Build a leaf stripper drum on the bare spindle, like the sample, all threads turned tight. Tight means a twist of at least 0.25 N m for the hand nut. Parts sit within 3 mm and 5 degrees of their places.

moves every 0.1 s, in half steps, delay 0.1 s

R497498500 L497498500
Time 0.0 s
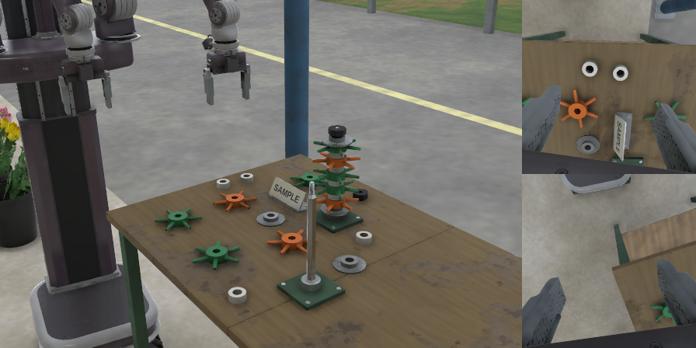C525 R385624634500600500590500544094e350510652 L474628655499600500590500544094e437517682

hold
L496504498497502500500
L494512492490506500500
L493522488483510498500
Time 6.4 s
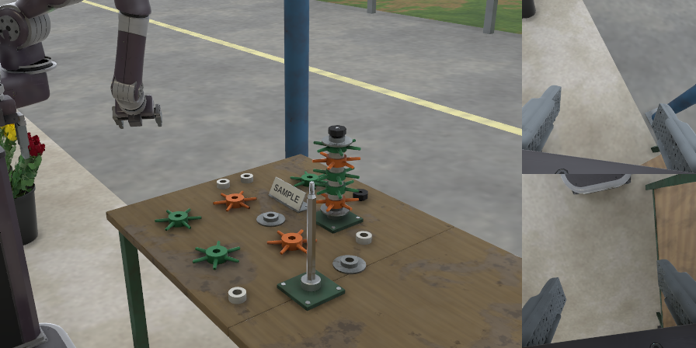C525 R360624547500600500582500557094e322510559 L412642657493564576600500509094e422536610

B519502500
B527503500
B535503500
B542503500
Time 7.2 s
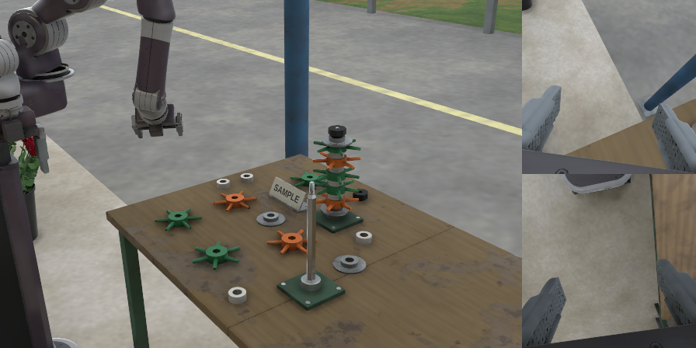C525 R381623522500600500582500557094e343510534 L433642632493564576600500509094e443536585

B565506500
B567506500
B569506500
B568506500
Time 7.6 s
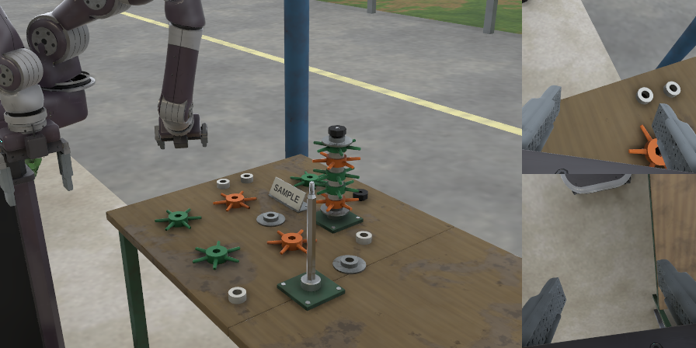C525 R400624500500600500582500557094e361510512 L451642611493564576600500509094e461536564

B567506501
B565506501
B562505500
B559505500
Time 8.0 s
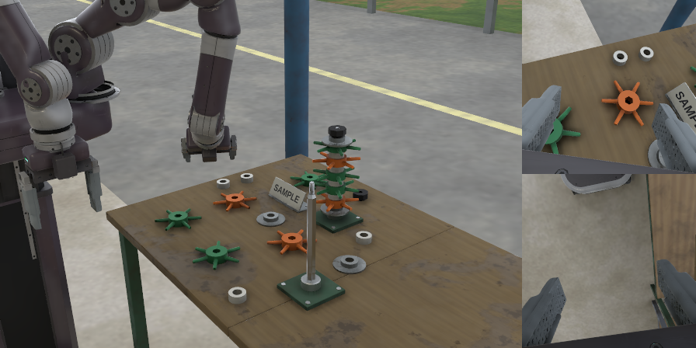C525 R418624479500600500582500558094e379510491 L469642589493564576600500509094e479536543

B554505500
B548504500
B541503500
B534503501
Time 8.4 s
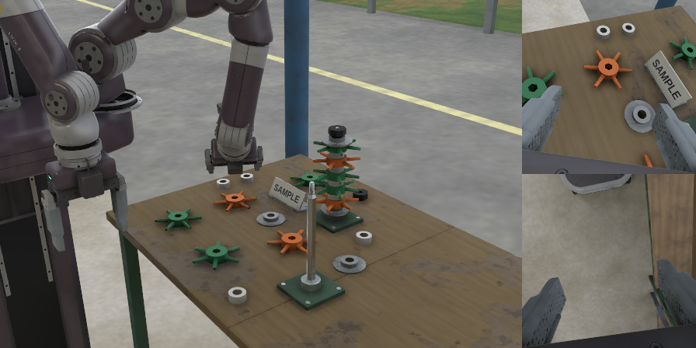C525 R430624464500600500582500558094e390510479 L481642575493564576600500509094e489536530

B527503501
B518502500
B511501500
hold
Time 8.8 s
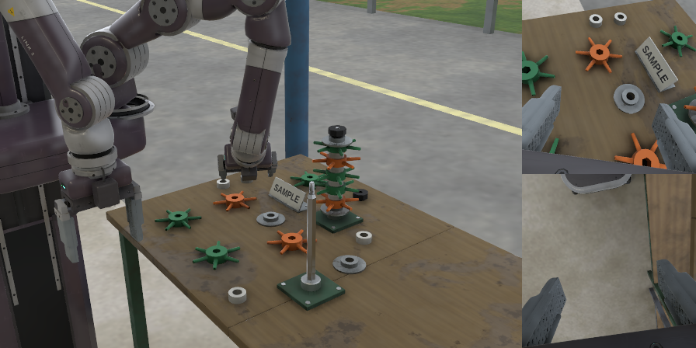C525 R437624456500600500582500558094e398510469 L488642567493564576600500509094e498536521

hold
hold
hold
hold
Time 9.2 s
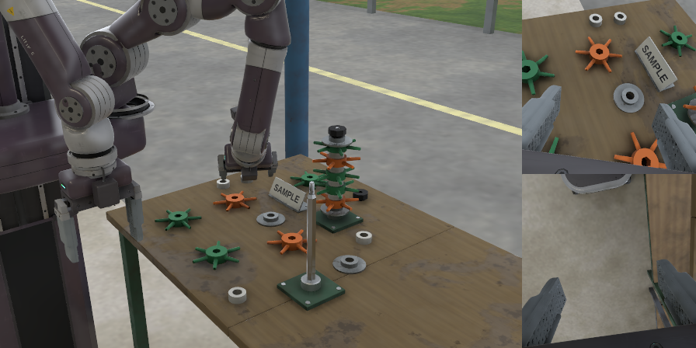C525 R436623457500600500582500558094e398510469 L487642567493564576600500509094e498536520

E501500
E515502
E541506
E576510
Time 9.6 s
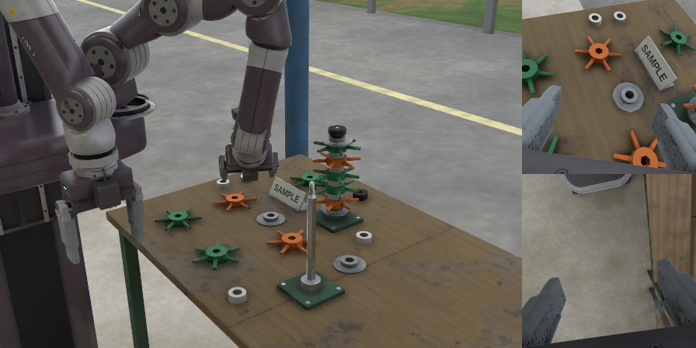C525 R437624456500600500582500558094e398510469 L488642567493564576600500509094e498536520

E608514
E630517
E639519
E634518
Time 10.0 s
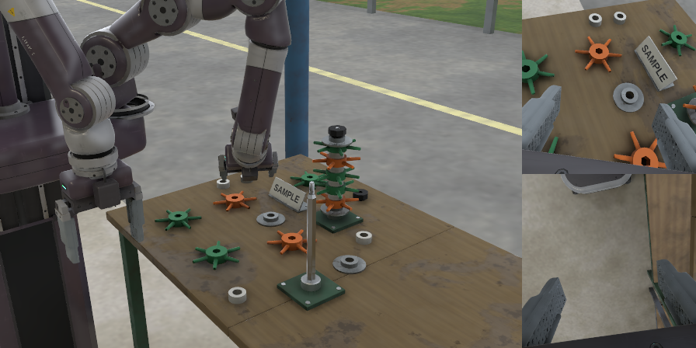C525 R437624456500600500582500558094e398510469 L488642567493564576600500509094e498536520

E613515
E581511
hold
hold
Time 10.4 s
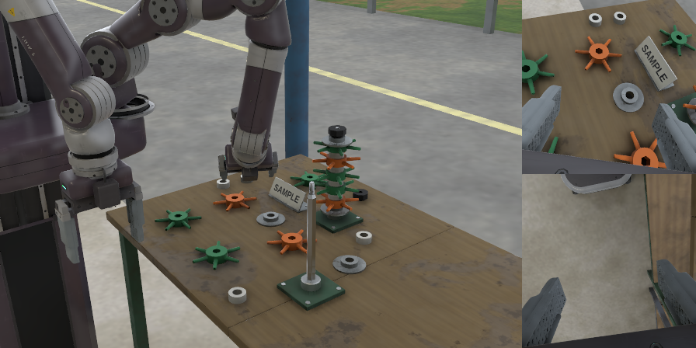C525 R437624456500600500582500558094e398510469 L487642567493564576600500509094e498536520

hold
hold
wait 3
R497502501 L497502501
R497514501e500516500 L497514501e500516500
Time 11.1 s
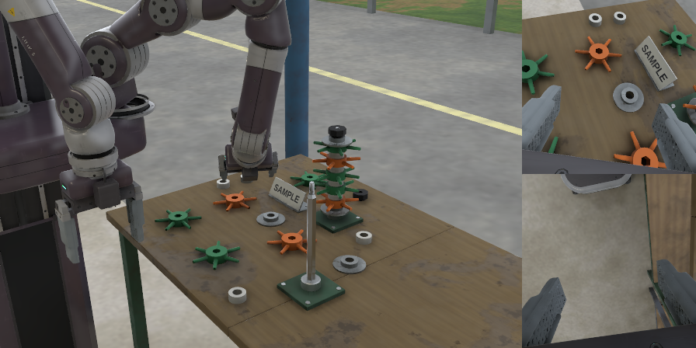C525 R437624456500600500582500558094e398511469 L488642567493564576600500509094e498536520

R497530501e500532500 L497530501e500532500
R496544500e503544499 L497544501e500546500
R497552501e505550498 L497552501e504554500
R497552501e504550500 L498550499e503552499
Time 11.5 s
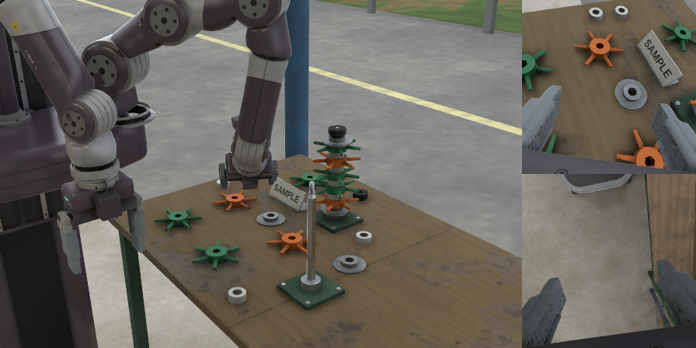C525 R437631456500600500582500558094e399519469 L487650567493564576600500509094e498545520

R497546501e500548500 L498544499e500546500
R498540499e497544501 L497538501e497540501
R496532500e495538502 L496532500e496534503
R497516501e495524502 L496518500e497520501
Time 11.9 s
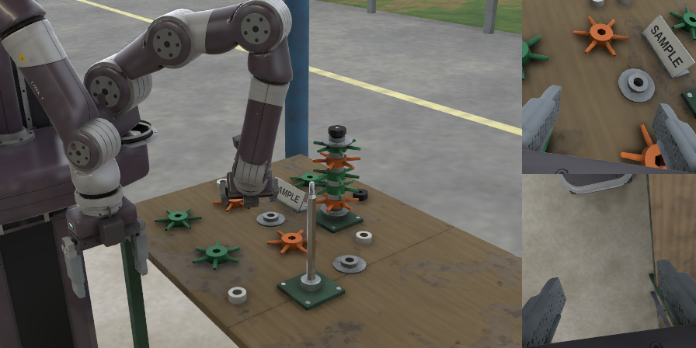C525 R437640456500600500582500558094e399526469 L488658567493564576600500509094e498552520

hold
hold
hold
hold
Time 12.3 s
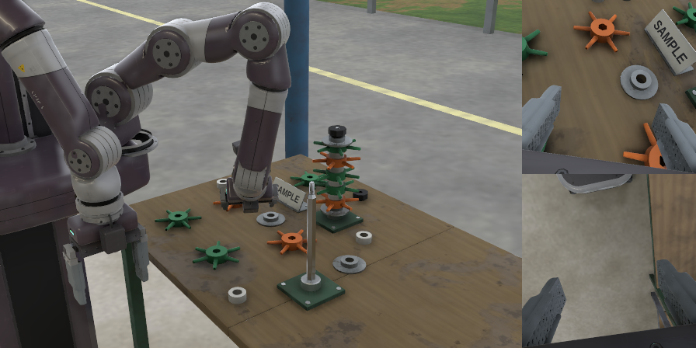C525 R437642457500600500582500558094e398529469 L487661567493564576600500509094e498555520

hold
R496500500 B494500500
B480500499
B466500498
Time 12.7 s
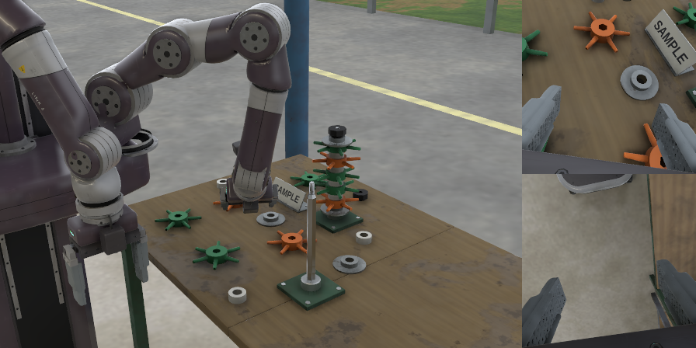C525 R436643457499600501582500558094e398529469 L487661568493564577600500509094e497555521

B460500498
B466501499
B480501499
hold
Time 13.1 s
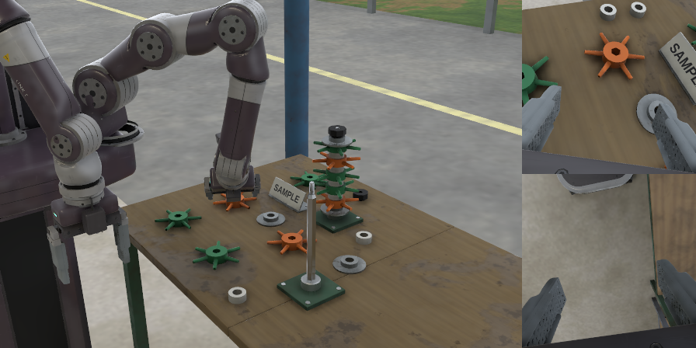C525 R426642471500600500582500557094e389529482 L477660582494565576600500509094e489555533

hold
hold
hold
hold
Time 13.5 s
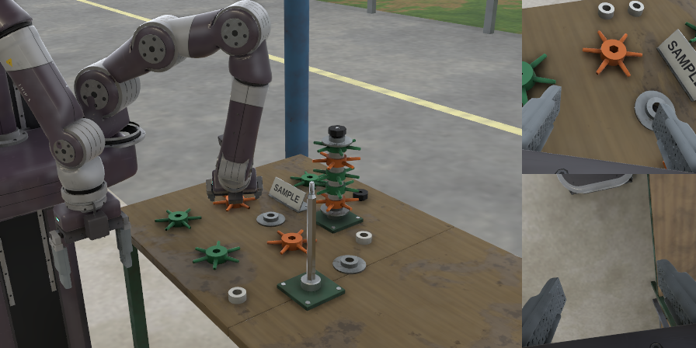C525 R428643469499600501582500557094e389529482 L479661579493564577600500509094e488555533

L495498506
hold
hold
hold
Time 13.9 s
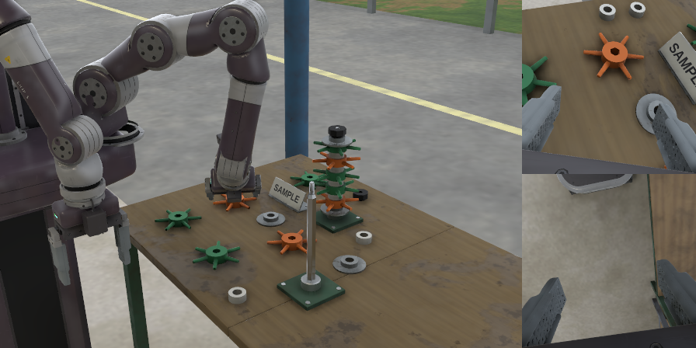C525 R427642470500600500582500557094e389529482 L478661580493564576600500509094e488555533

hold
hold
L501500498499500497500
L510502493494502495500
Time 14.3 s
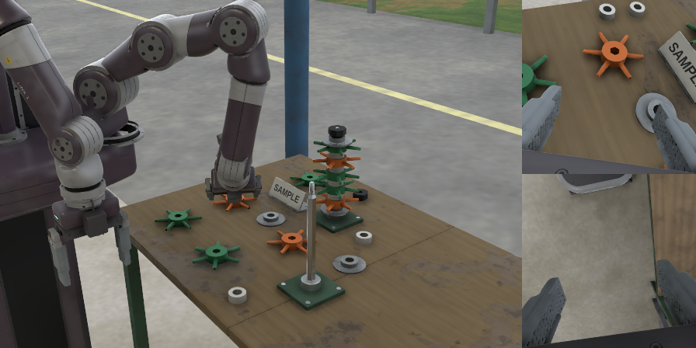C525 R427642470500600500582500557094e389529482 L479661580494564576600500509094e488555533

L520506485487506490500
L528510478482508487500
L535512468476510485500
L542512458469510481500
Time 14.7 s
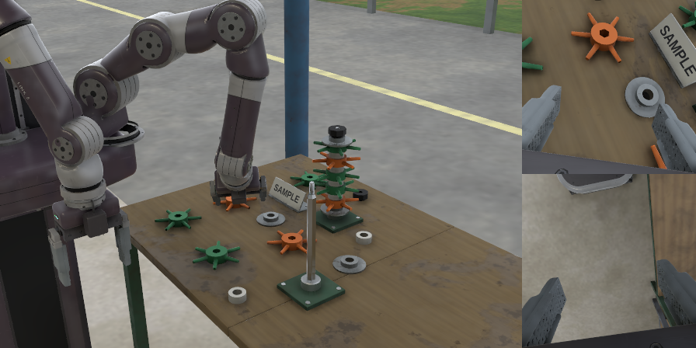C525 R427643470500600500582500557094e389529482 L485663575504573568600492504094e487552534

L540510446463510481500
L537506434457512482500
L529500423453514487500
L516494419452514493500
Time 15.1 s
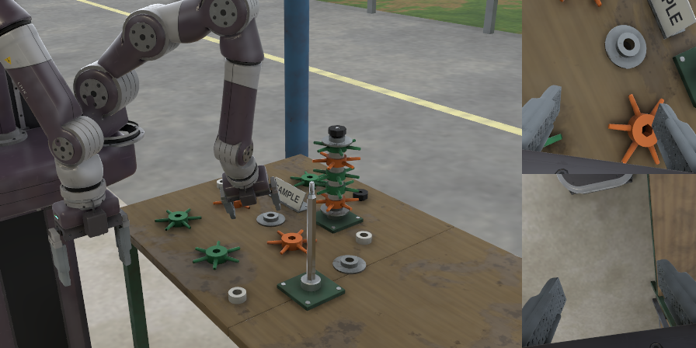C525 R427643470500600500582500557094e389529482 L493665562518588543598480500094e483545536

L501486417452514500500e471458520
L482480419452514509500e470456521
L460472429457514517500e468456522
L442466444467514524500e461456522
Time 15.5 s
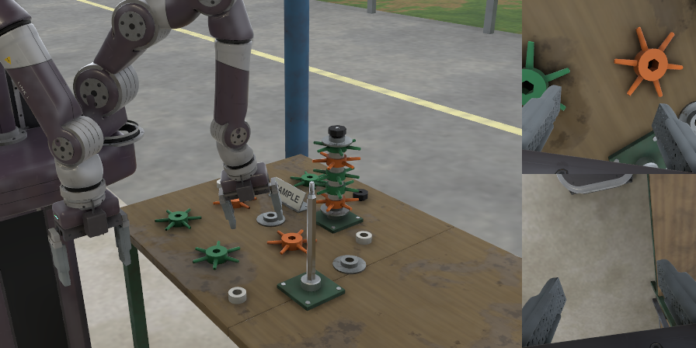C525 R427643470500600500582500557094e389529482 L491662545516598511599484496094e476536540

L427460466478514529500e459458521
L419458493489516533500e455460521
Re497500501 L419454522503516532500e451462521
L423452548515516529500
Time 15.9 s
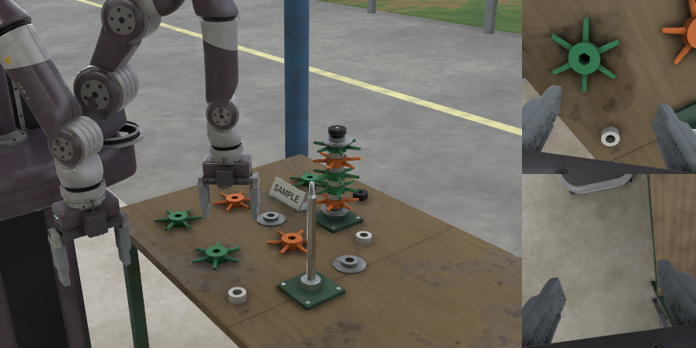C525 R427643470500600500582500557094e388530483 L475654542496600501599504486094e467527544

L433450573527514523500
L450450589536514517500
L469446600545514508500
L489442605549512499500
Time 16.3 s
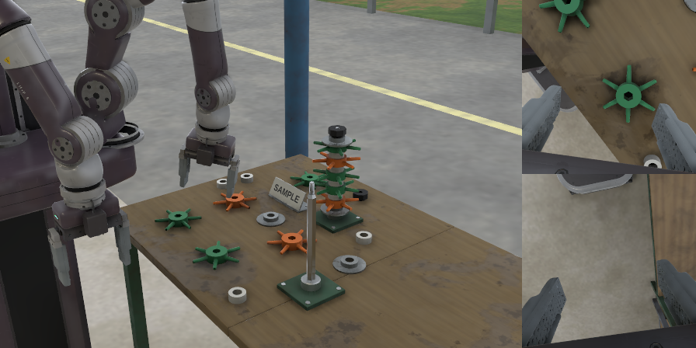C525 R427642470500600500582500557094e388530483 L465645557485597520596519480094e459522546

L506438602549512490500e462482506
L521436593548512483500
L532436583546512477500
L538438570541510473500
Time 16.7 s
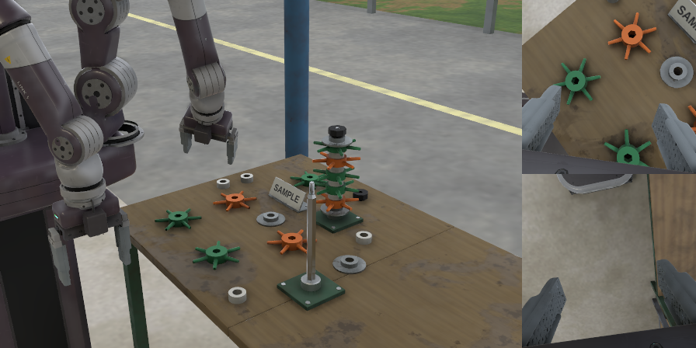C525 R427643470500600500582500557094e389529482 L468631579498584555596517477094e447517549

L538440555535510472500e471492502
L537442544530510474500e477492502
L531452532524510476500e481494502
L525462523518508480500
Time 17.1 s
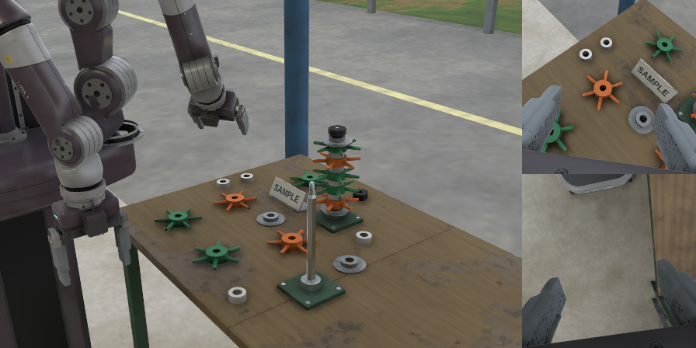C525 R427642470500600500582500557094e389529482 L475621588514571569596506474094e442516550

L516474512510504487500
L508484506505502494500
hold
L497498501501500498500
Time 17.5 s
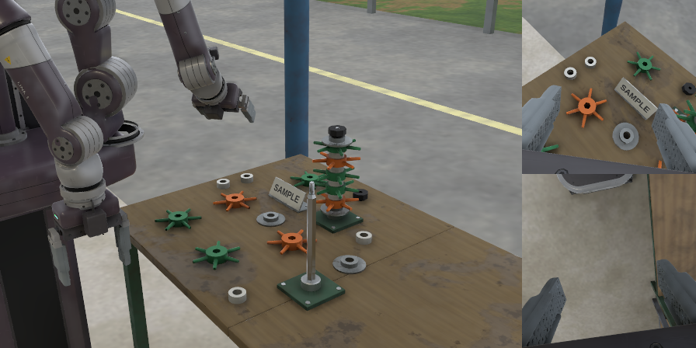C525 R427642470500600500582500557094e389529482 L479617591522565573596500471094e439515550

hold
hold
L506510501
L519524502500498500500
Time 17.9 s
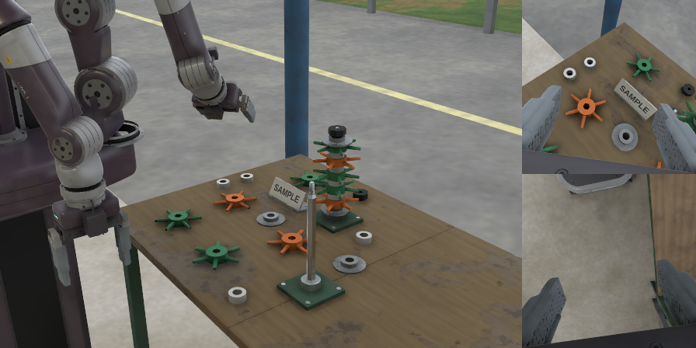C525 R427642470500600500582500557094e389529482 L479617591522564573596500471094e439516550

L530550503500494500500
L536572503500492500460
L538588504500492500460
L537594506500492500470
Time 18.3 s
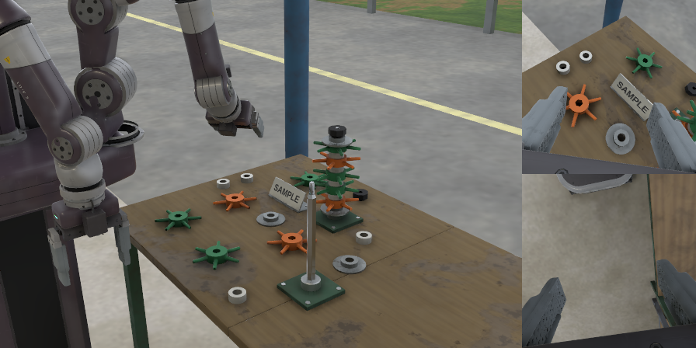C525 R427642470500600500582500557094e389529482 L486629592518564574597501476067e453523549

L535596505499492497500
L536594503499494497500
L534596503498494499500
L533596504498492499500
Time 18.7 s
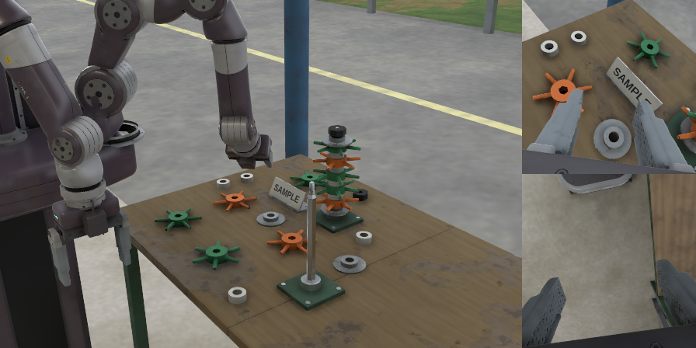C525 R427642470500600500582500557094e389529482 L495652593513564576598501482052e476547549

L531588505498492499500
L525578503501494498500
L517560501501496498500
L511542501498498499500
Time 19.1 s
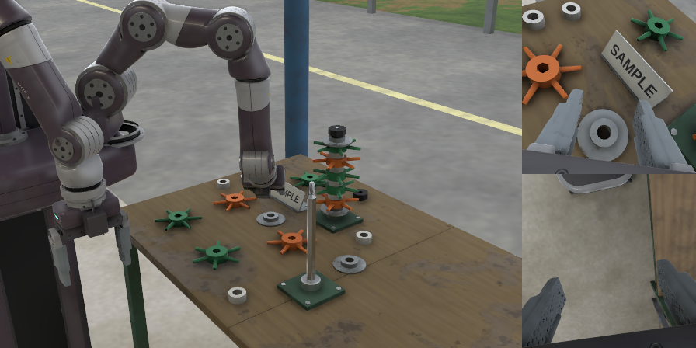C525 R427643470500600500582500557094e389529482 L500668594509563577599501487052e483560549

L504520500
hold
hold
hold
L496510500
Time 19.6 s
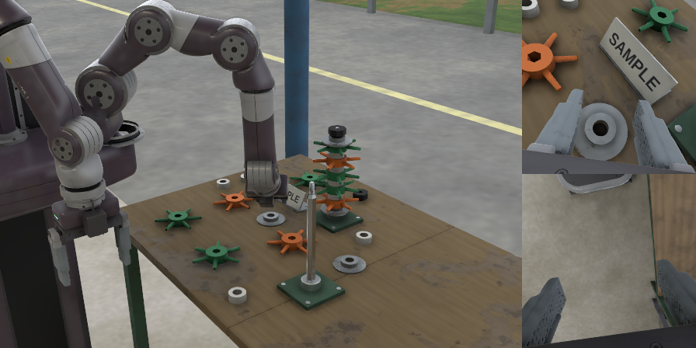C525 R427642470500600500582500557094e389529482 L501672594509564576599500488052e485566549

L495524497
L495534497
L495538497499500497500
L496532500
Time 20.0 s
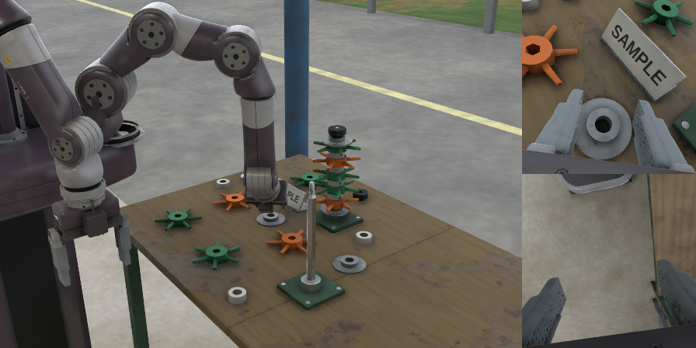C525 R427642470500600500582500557094e389529482 L501676594509564576599501488052e486570549

L497522501
L496510500500500500500
hold
L498498499
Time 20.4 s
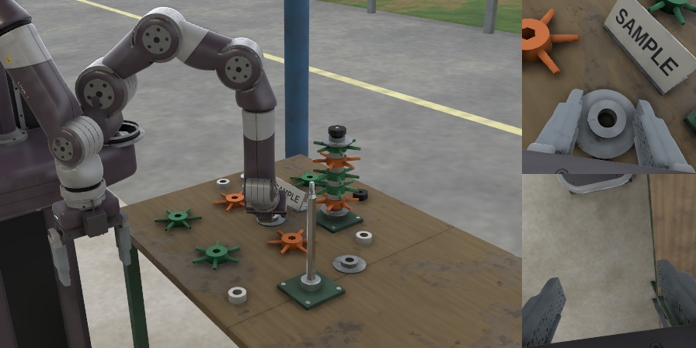C525 R427643470500600500582500557094e389529482 L500682594509564576599500488052e487576549

L498498499500500500460
L497498501500500500460
L497498501500500500460
L497498501500500500490
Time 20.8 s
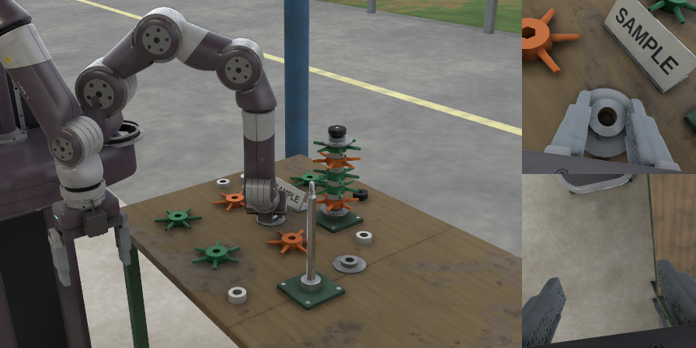C525 R427643470500600500582500557094e389529482 L500682593509564576599500488037e487576549

L496494498500500500490
L494478493500502500490
L491460482500506500500
L484440464500514500500
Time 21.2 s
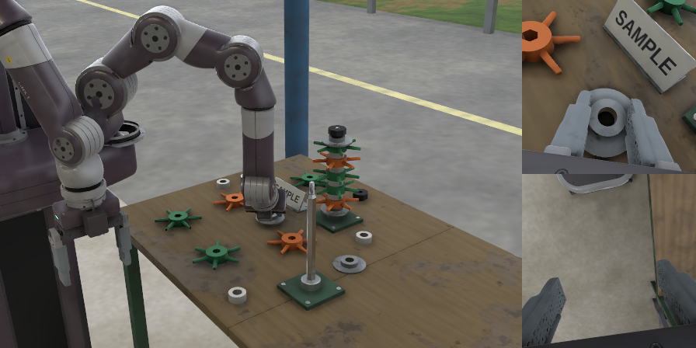C525 R427643470500600500582500557094e389529482 L500679592510564576599500487037e487574548

L480428444501524498500
L479424431501528498500
L481426423500530500500
L484430420502530501500
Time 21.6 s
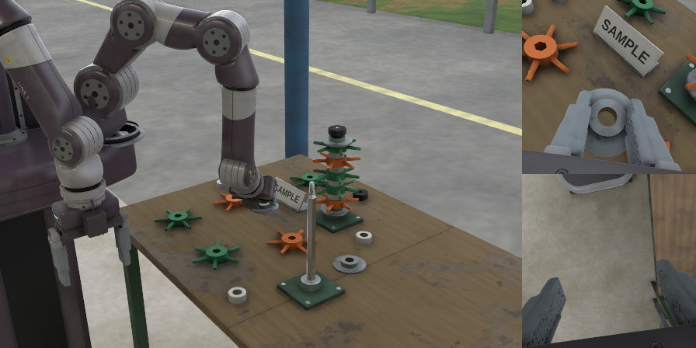C525 R427643470500600500582500557094e389529482 L496663578526564572594499467037e477557536

L486430416502530501500
L491430414500530500500
L495430412500532500500
L499432411500532500500
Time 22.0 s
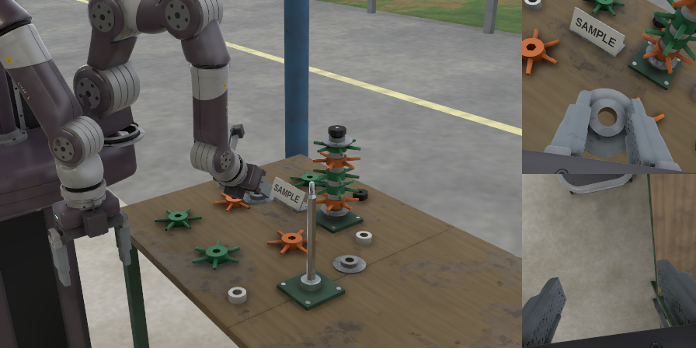C525 R427643470500600500582500557094e389529482 L494651563539564566586499450037e467546527

L503432409500530500500
L509432409500530500500
L512434408500530500500
L517434406500532500500
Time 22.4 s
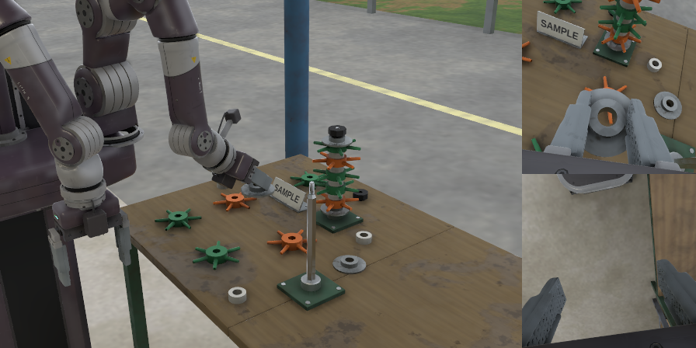C525 R427643470500600500582500557094e389529482 L496637544553564556573500432037e454534522

L521436406500532500500
L528436407501532498500
L531438409501532498500
L535446415500530500500
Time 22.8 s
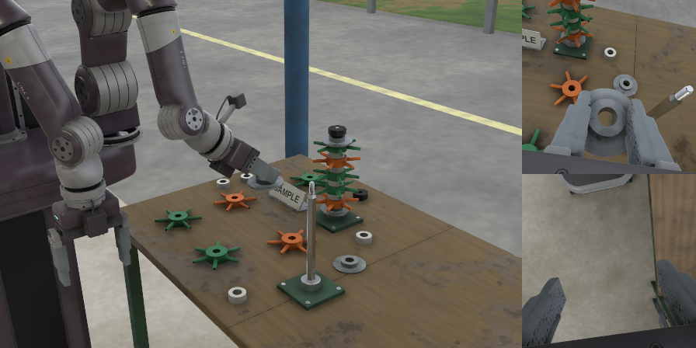C525 R427643470500600500582500557094e389529482 L501625525564564543556500417037e445525522

L533456425500526500500
L528472445499518497500
L518488466499510497500
L508496484
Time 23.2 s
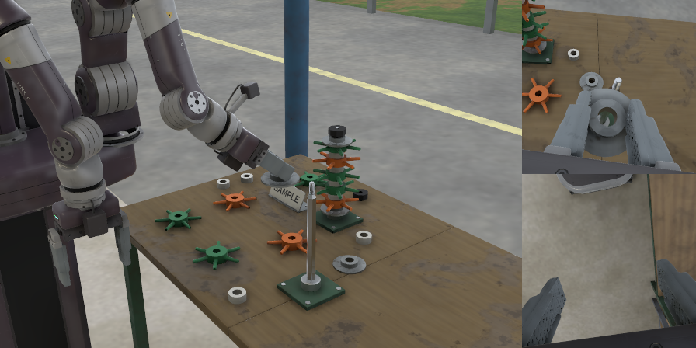C525 R427643470500600500582500557094e389529482 L508617511570564532542500409037e443522522

L501496494500502500500
hold
hold
hold
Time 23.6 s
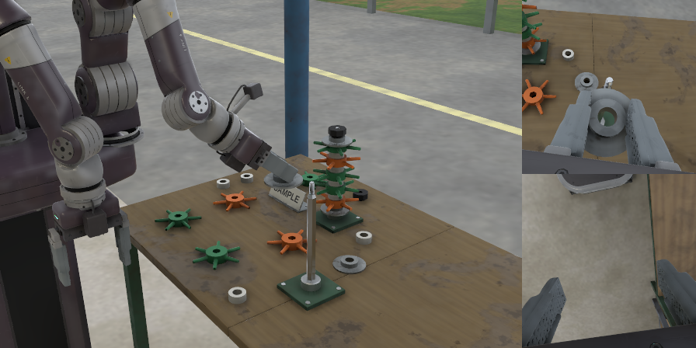C525 R427642470500600500582500557094e389529482 L509617509570564531541500409037e443523521

L497498501
L506498505
L521500512
L535500520
L544500525
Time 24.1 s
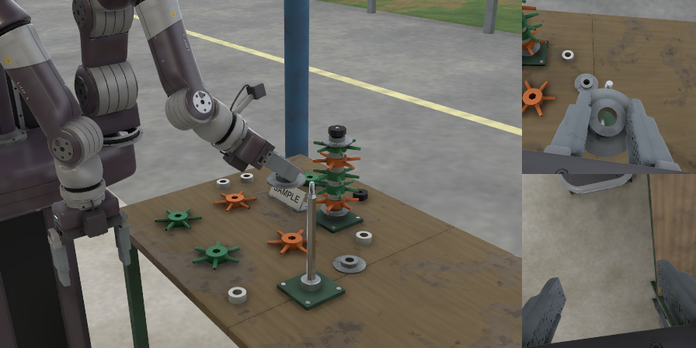C525 R427643470500600500582500557094e389529482 L511618510570564531541500409037e445523521

L543500522
L532500517
L519498511
hold
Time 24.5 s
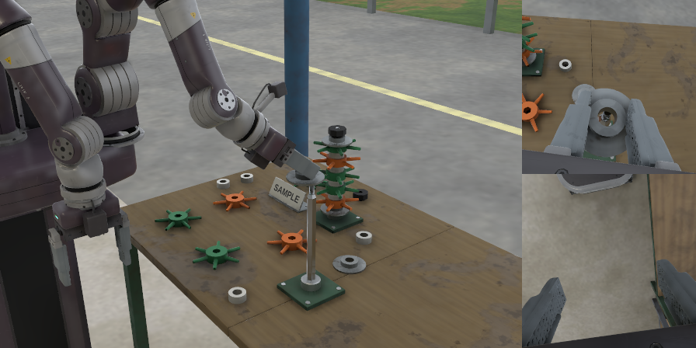C525 R427643470500600500582500557094e389529482 L520619515570564531541500409037e449524523

hold
hold
hold
L502504501
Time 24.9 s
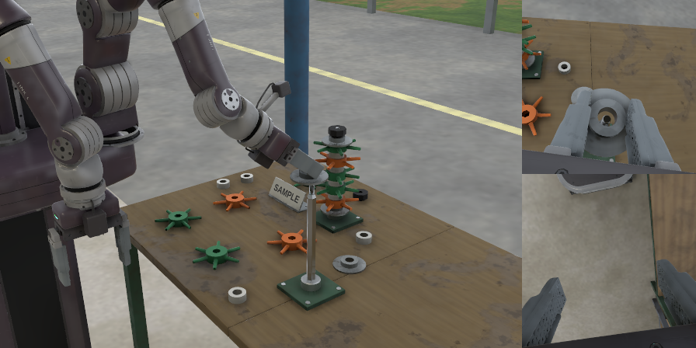C525 R427643470500600500582500557094e389529482 L521619515570564531541500409037e450525523

L504510500
L503520499
L498528499
L497538501
